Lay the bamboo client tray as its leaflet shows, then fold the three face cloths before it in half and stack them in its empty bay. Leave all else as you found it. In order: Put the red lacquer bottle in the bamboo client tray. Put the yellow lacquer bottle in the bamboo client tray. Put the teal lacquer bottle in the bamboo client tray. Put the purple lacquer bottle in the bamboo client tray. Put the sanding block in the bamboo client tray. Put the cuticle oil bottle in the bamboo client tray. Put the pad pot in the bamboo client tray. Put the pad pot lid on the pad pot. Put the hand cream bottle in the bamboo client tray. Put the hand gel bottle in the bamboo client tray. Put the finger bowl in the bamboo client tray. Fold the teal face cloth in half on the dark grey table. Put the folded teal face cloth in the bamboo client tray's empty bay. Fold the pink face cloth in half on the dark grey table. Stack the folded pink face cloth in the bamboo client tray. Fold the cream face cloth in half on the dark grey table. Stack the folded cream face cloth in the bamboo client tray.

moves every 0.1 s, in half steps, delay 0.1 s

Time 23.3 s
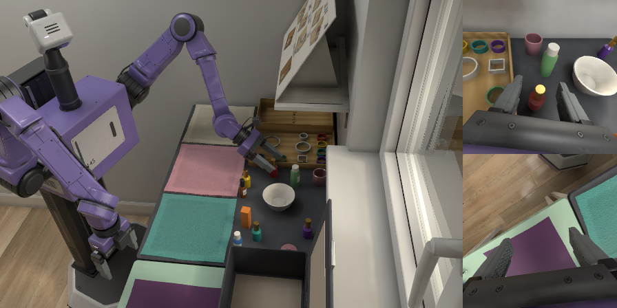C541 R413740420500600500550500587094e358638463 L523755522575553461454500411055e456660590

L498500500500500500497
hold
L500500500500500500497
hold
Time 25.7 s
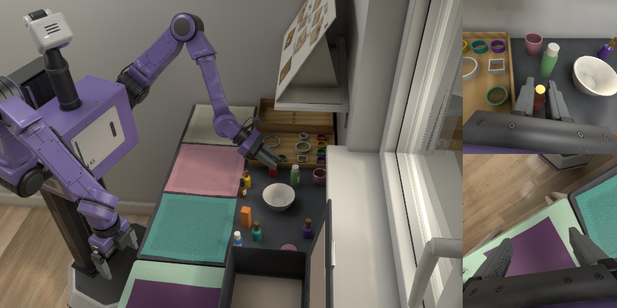C541 R413740420500600500550500587094e358638463 L523755522575553461454500411019e456660589

L500498500500500500497
hold
L500500500500500500497
hold
L500500500500500500497
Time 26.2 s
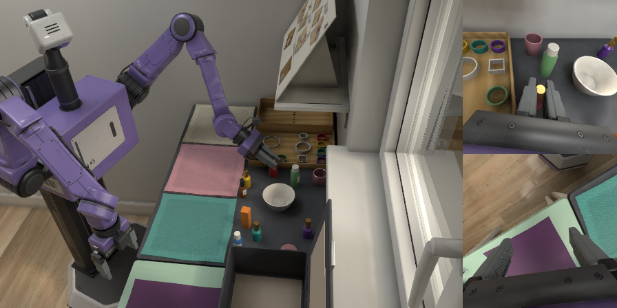C541 R413740420500600500550500587094e358638463 L523755522575553461454500411015e456660589

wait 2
L500482500
L502464502e481482515
L510448508500498500500e475478525
L521448521500494500500
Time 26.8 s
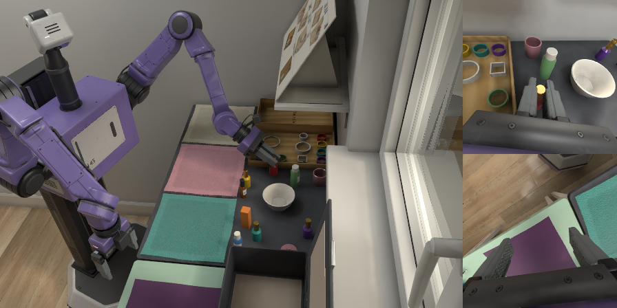C541 R413740420500600500550500587094e358638463 L523751522575553461454500411015e454659590

L544462542500490500500
L565480561500484500500
L582494576500480500500
L588498582500478500500
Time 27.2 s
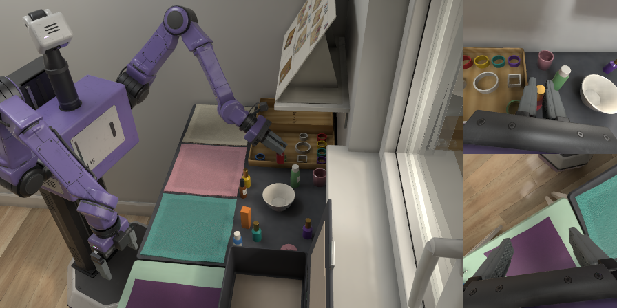C541 R413740420500600500550500587094e358638463 L531745530577554466460500408015e451656594

L590498584500478500500
L590498586500478500500
L588498586500478498500
L586498584500478498500
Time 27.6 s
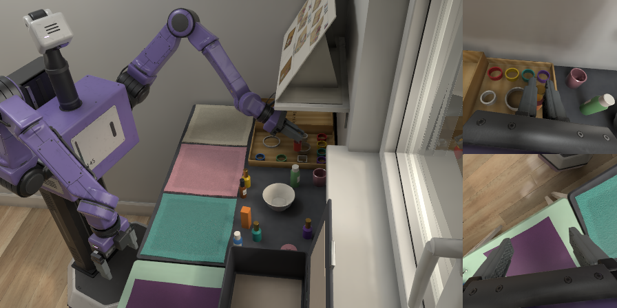C541 R413740420500600500550500587094e358638463 L548745545581554477473500404015e453658595

L578498576500478500500
L569498565500482500500
L556500551500486500500
L544504540502490498500
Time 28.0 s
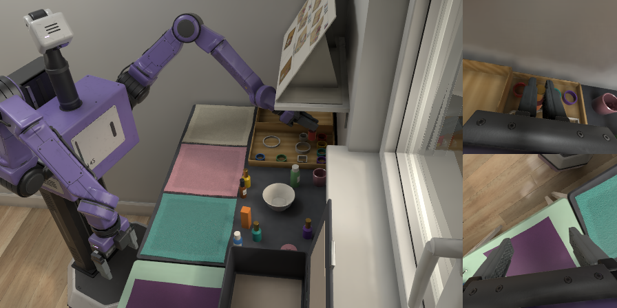C541 R413740420500600500550500587094e358638463 L562745559583554487485500401015e456662593

L537508530502492500500
L533510524500492500500
L529512517
L525512515500494498500
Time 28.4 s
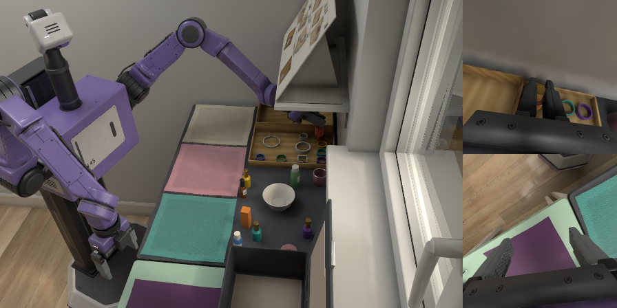C541 R413740420500600500550500587094e358638463 L569746564584554492490500400015e459665590

L515508511
hold
L500500500500500500500
hold
L500500500
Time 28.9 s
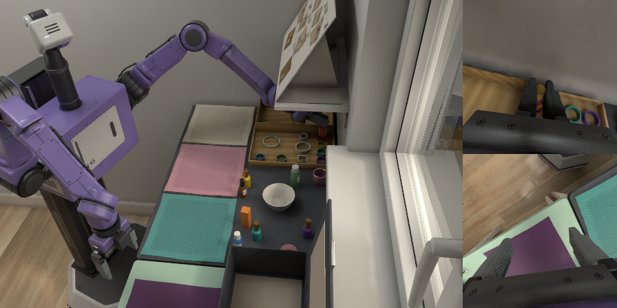C541 R413740420500600500550500587094e358638463 L572748566584553493492500400015e461668589

hold
L500504500
L498506500
L498512498
L498514500
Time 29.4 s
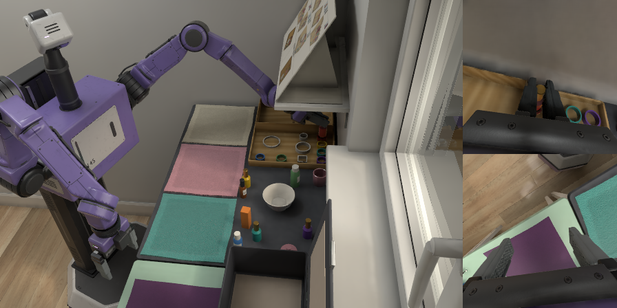C541 R413740420500600500550500587094e358638463 L572748566584553493492500400015e462668589

L500516500
L500514502
L500516500
L498514500
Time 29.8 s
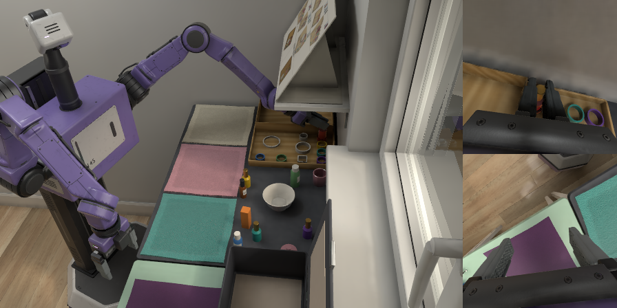C541 R413740420500600500550500587094e358638463 L572751566584553493492500400015e463670590

L498510500
hold
hold
L500502500500500500511
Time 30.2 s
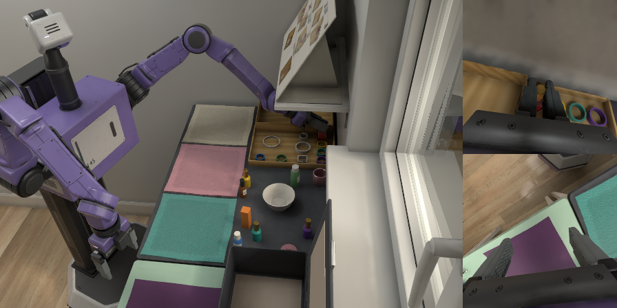C541 R413740420500600500550500587094e358638463 L571753566585553493492500400015e463671591

hold
hold
hold
hold
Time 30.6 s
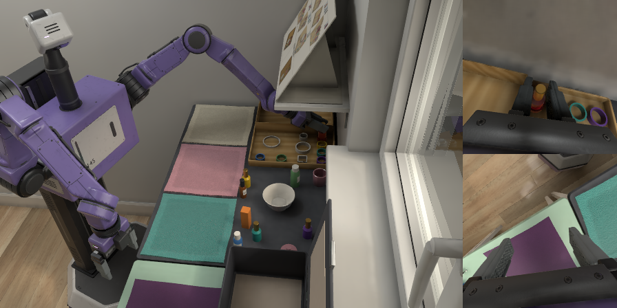C541 R413740420500600500550500587094e358638463 L572753566584553493492500400026e463671591

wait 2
L488488501
L476474501
L464464500
L456462496
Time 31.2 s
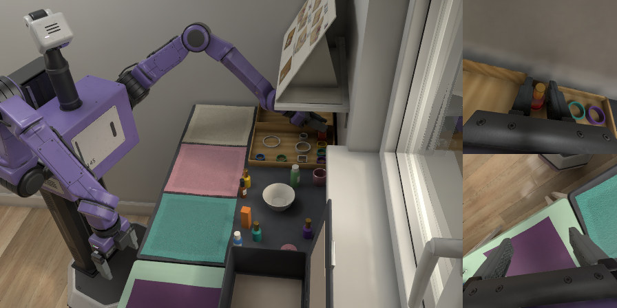C541 R413740420500600500550500587094e358638463 L570751566585553493492500400026e462669592

L447472483500504502500
L434482467500508502500
L418494450500510500500
L407496437500512500500
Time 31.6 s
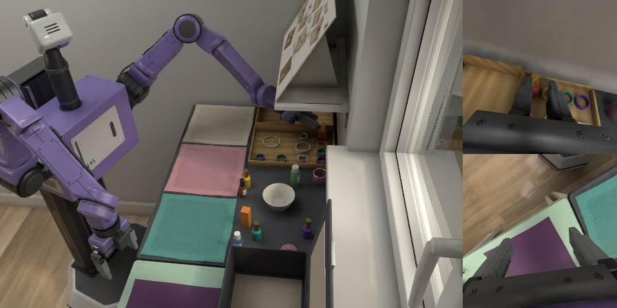C541 R413740420500600500550500587094e358638463 L560746563584554491490500401026e456662594

L399498431500514500500
L397498429500514500500
L395500429500514500500
L397500429500514500500
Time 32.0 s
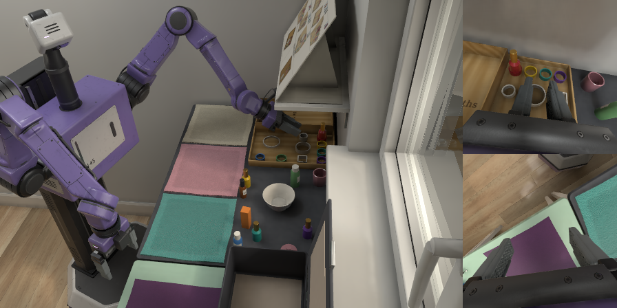C541 R413740420500600500550500587094e358638463 L543745552583553485482500402026e450657597

L397500429500514500500
L395500429500514500500
L395500429500516500500
L395500429500516500500
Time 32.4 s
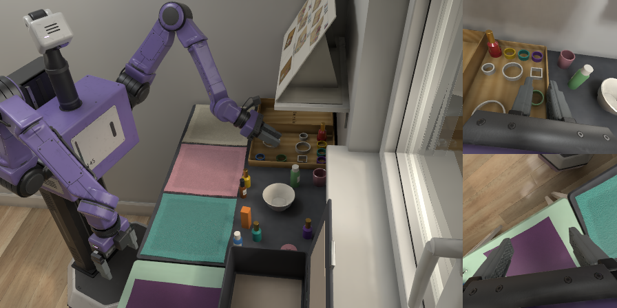C541 R413740420500600500550500587094e358638463 L524745539582553478474500404026e446653596

L397500429500514500500
L399500431500514502500
L403500433500514502500
L413502440498512500500
